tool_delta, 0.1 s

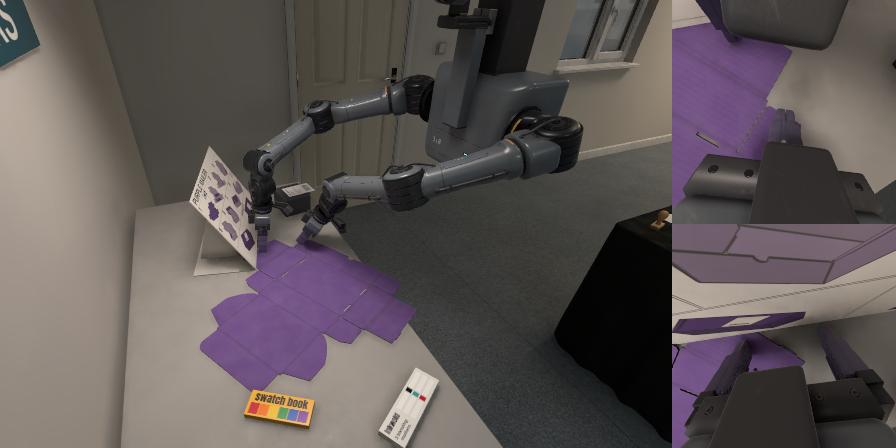R -245 740 1020, -9 100 -1, -18 -1 98, 94. L -110 740 1026, -54 83 13, 25 2 97, 0. Base. Camera 760, 1 55 84, 100 -2 0

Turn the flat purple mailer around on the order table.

R501501500500500500500 L493500511500499500505 B500500500
